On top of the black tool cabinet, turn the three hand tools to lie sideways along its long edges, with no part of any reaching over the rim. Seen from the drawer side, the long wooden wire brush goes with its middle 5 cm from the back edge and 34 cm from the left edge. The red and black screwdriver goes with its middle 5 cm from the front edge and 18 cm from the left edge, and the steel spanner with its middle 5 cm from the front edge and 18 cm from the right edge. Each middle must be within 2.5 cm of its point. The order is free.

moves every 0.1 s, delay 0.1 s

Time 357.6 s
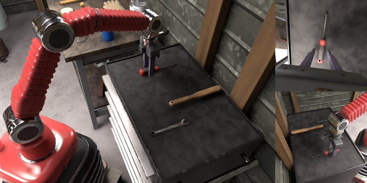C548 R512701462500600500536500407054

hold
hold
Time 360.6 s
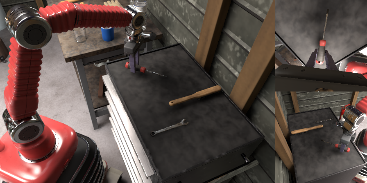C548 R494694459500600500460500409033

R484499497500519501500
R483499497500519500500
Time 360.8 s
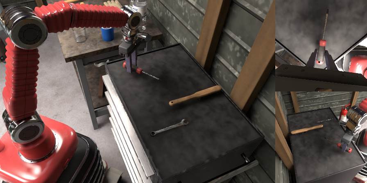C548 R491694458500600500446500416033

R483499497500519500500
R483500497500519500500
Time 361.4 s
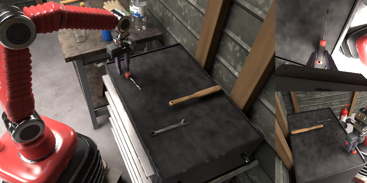C548 R480698457500600500415500447033

R495510499500513500500
R498508500500508500500
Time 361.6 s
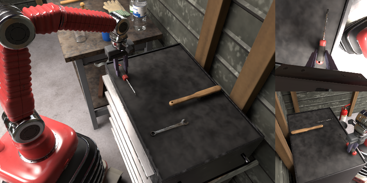C548 R478700457500600500410500457033

R499506499
R500503499500501500512
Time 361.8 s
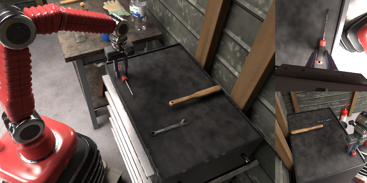C548 R478702456500600500408500462033

hold
hold
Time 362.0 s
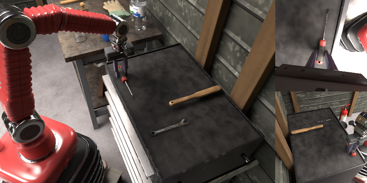C548 R478703456500600500407500462033

hold
R500499500
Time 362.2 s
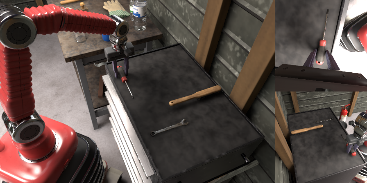C548 R478703456500600500407500462044

hold
hold
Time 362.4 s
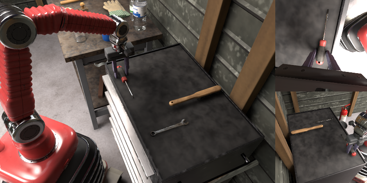C548 R478703456500600500407500462045

hold
hold
R500489499
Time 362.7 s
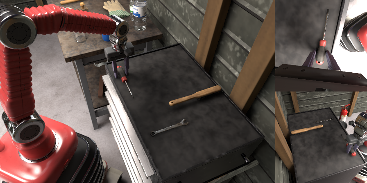C548 R478703456500600499407500462045

R501478498500498500500
R505469492500492500500
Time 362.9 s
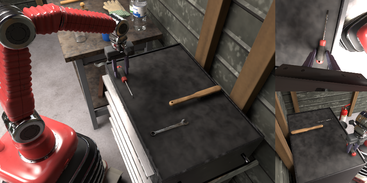C548 R478700456500600500408500462045

R510466485500485500485
R516475477500482500500
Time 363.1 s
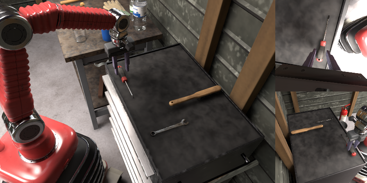C548 R480693454501600500411500454045

R521488470500481500500
R524496465500481500500
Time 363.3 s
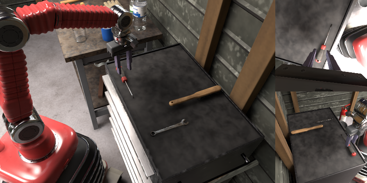C548 R484689449500600500418500442044

R526498462499481500500
R527499461499480500500
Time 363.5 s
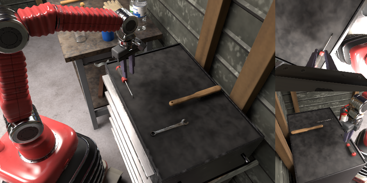C548 R489688441500600501428501431030

R527499461499480499500
R526499461499481499500
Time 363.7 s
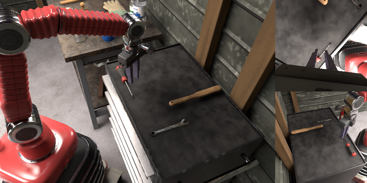C548 R495688432500600501439500421030

R526499461499481500500
R527499462499481500500
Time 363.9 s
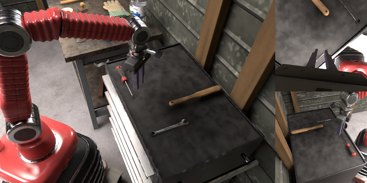C548 R501688424500600501451500413030

R527499462499480499500
R527499461499480499500
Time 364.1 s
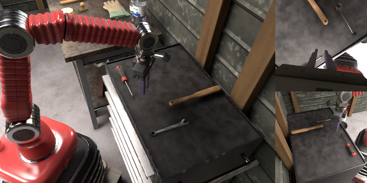C548 R507688415500600501464500407030

R527499461499481500500
R526500461499481500500
